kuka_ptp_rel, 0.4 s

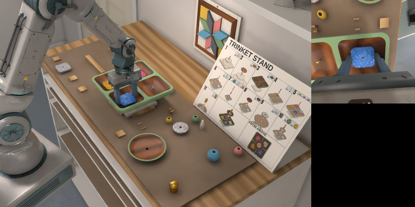R joints 20 23 13 120 -8 38 -75, 478 -66 101, 0 0 -100, -96 29 0, 57. Torso joints 564. Base. Camera -283 -844 995, 58 49 -65, 64 -77 0

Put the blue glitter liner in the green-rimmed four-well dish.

PTP_REL {A1 0.14, A2 0.02, A3 0.12, A4 0.08, A5 -0.09, A6 -0.21, A7 -0.43}
GRIP(72.4)
